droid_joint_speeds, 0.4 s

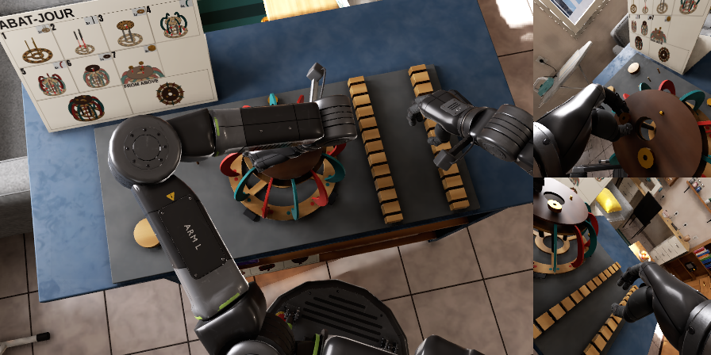R joints 93 22 -92 91 78 -54 24, 513 40 210, 0 0 -100, 65 76 0, 36, tips 15 22 124, 23 72 125, 6 72 125, -10 40 66, -21 39 60. L joints 116 49 -121 114 92 -109 169, 374 325 207, 1 0 -100, 33 -94 0, 19, tips 15 -27 125, 24 -61 126, 6 -61 126, -10 -40 66, -21 -39 59. Torso joints 324. Base. Camera 73 223 1165, 25 9 -96, 31 -95 -1

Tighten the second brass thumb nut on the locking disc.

[0.00, 0.00, 0.00, 0.00, 0.00, 0.00, 0.00, 0.63, 0.000, 0.000, 0.000, 0.000, 0.000, 0.000, 0.000, 0.000, 0.000, 0.000, 0.000, 0.000, 0.000, 0.000, 0.000, 0.05, 0.07, -0.03, 0.18, -0.23, 0.07, -0.32, 0.97, 0.001, -0.021, -0.005, 0.000, 0.000, 0.000, 0.000, 0.000, -0.001, 0.000, 0.000, -0.011, 0.001, 0.001, -0.006, 0.000, 0.000, 0.000, 0.000]
